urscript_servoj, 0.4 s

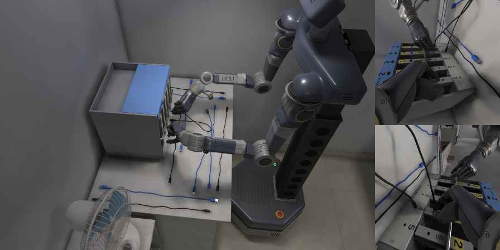R joints 11 15 -20 81 51 -48 -119, 586 -59 121, 81 4 -59, -4 100 2, 0, tips 14 37 124, 16 58 126, 6 45 63, -10 43 56, -22 42 51. L joints 13 18 -6 84 50 -67 -116, 583 141 146, 72 -3 -69, -1 100 -5, 9, tips 15 -30 124, 15 -64 126, 7 -44 74, -10 -40 66, -21 -39 60. Torso joints 630. Base. Camera 384 950 1234, 9 -63 -77, -99 -11 -2
servoj([0.1931, 0.2599, -0.3484, 1.4186, 0.8859, -0.8380, -2.0710]) # right
rq_move(255) # right
set_thumb([0.014, 0.037, 0.124]) # right
set_index([0.016, 0.058, 0.126]) # right
set_middle([0.006, 0.045, 0.063]) # right
set_ring([-0.010, 0.043, 0.056]) # right
set_little([-0.022, 0.042, 0.051]) # right
servoj([0.2214, 0.3209, -0.1047, 1.4733, 0.8729, -1.1780, -2.0188]) # left
rq_move(231) # left
set_thumb([0.015, -0.030, 0.124]) # left
set_index([0.015, -0.064, 0.126]) # left
set_middle([0.007, -0.044, 0.074]) # left
set_ring([-0.010, -0.040, 0.066]) # left
set_little([-0.021, -0.039, 0.060]) # left
set_torso([0.630])
set_base([0.000, 0.000, 0.0000])

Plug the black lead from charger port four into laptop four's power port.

servoj([0.1968, 0.2300, -0.3481, 1.4510, 0.8741, -0.8337, -2.0700]) # right
rq_move(253) # right
set_thumb([0.014, 0.044, 0.122]) # right
set_index([0.017, 0.049, 0.123]) # right
set_middle([0.006, 0.045, 0.064]) # right
set_ring([-0.010, 0.043, 0.057]) # right
set_little([-0.021, 0.041, 0.052]) # right
rq_move(230) # left
set_middle([0.007, -0.043, 0.074]) # left
set_base([0.000, 0.000, -0.0001])
